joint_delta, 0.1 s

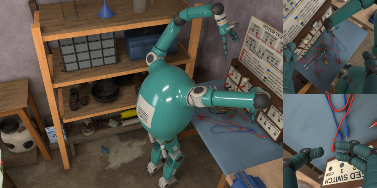R joints 117 89 -124 116 90 -72 6, 388 -417 116, -1 -26 -97, 78 61 -17, 19, tips 0 -19 130, 12 18 131, -12 17 131. L joints 159 31 -75 65 -46 85 -79, 282 -175 612, 26 -46 -85, -93 -34 -11, 126, tips 0 75 145, 12 -74 147, -12 -74 147. Torso joints 475. Base. Camera -852 -961 1350, 41 63 -66, 84 -54 0

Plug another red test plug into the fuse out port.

R455555503445482582473499t500500500i500501500m500500500 L500500500499500501499500
